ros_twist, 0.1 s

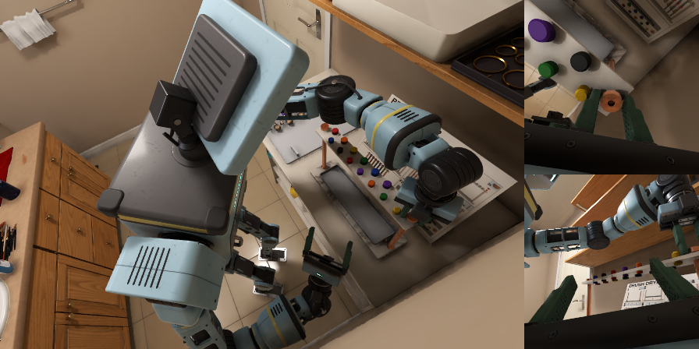R 356 -75 196, 18 71 68, 93 -35 13, 99. L 554 -29 270, 0 0 -100, 88 -48 0, 31. Base. Camera 339 -307 906, -24 51 -82, 97 14 -20

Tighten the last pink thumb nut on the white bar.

right_twist: {linear: {x: 0.000, y: 0.000, z: 0.000}, angular: {x: 0.00, y: 0.00, z: 0.00}}
right_gripper: {position: 0.100}
left_twist: {linear: {x: -0.001, y: 0.000, z: 0.004}, angular: {x: 0.00, y: 0.00, z: 0.07}}
left_gripper: {position: 0.041}
cmd_vel: {linear: {x: 0.000, y: 0.000}, angular: {z: 0.00}}
